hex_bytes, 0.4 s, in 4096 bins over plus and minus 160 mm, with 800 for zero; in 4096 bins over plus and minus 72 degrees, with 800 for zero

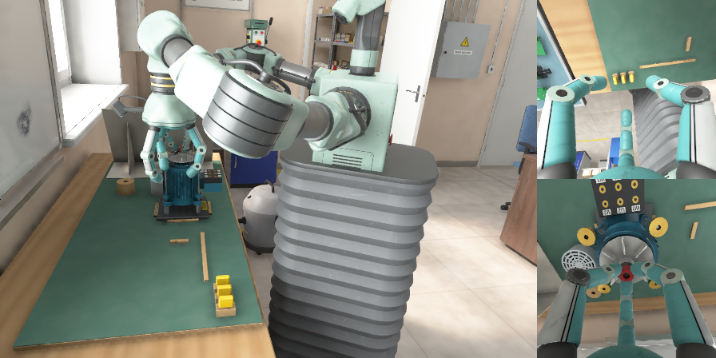R -250 347 1134, 0 100 0, -43 0 -90, 14, tips 0 -15 146, 13 7 146, -13 7 146. L -175 259 693, 0 100 0, -55 0 83, 59, tips 0 38 147, 33 -19 146, -33 -19 146. Base. Camera 576, 2 36 93, 100 -6 0

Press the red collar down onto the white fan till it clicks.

80680D787800800800FF5800800800800800800800800800800800800800800800939800800800800800800800800800800800800
